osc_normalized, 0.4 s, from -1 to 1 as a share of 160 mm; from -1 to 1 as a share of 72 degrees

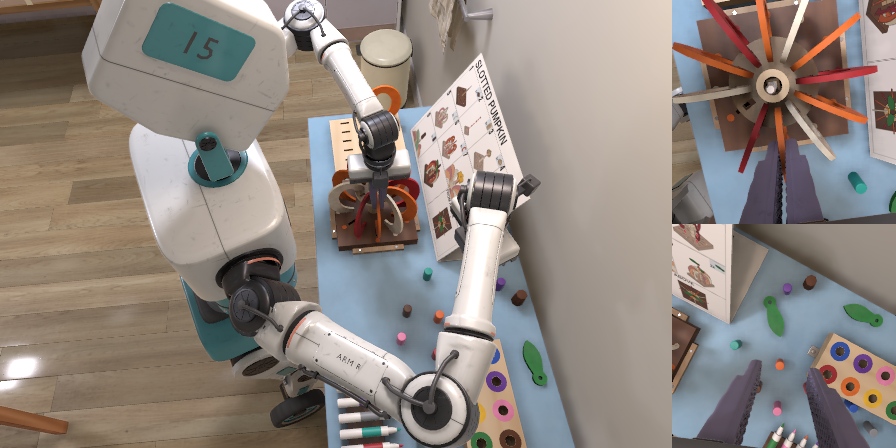R 443 -280 304, 14 0 -99, 0 -100 0, 47. L 375 -7 168, 0 -1 -100, 94 -35 1, 5. Base. Camera 83 -537 1138, 16 47 -87, 91 -41 -6

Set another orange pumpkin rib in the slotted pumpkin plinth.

[0.000, 0.000, 0.000, 0.000, 0.000, 0.000, 0.27, -0.004, 0.001, -0.060, 0.000, 0.000, 0.000, 1.00, 0.000, 0.000, 0.000]
